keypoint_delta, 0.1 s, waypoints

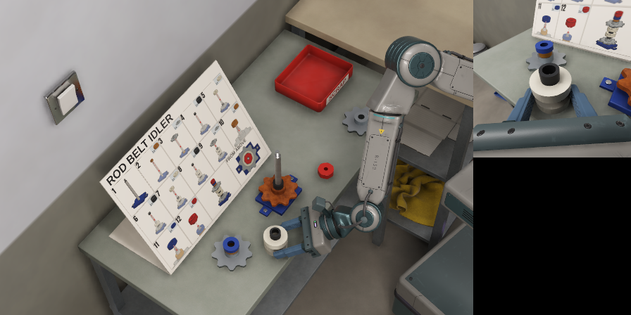R -1 1603 944, -90 43 -4, -5 0 100, 56. Camera 1621, -5 80 60, 100 6 0

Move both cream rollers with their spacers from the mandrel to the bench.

R500500500501501479499501523
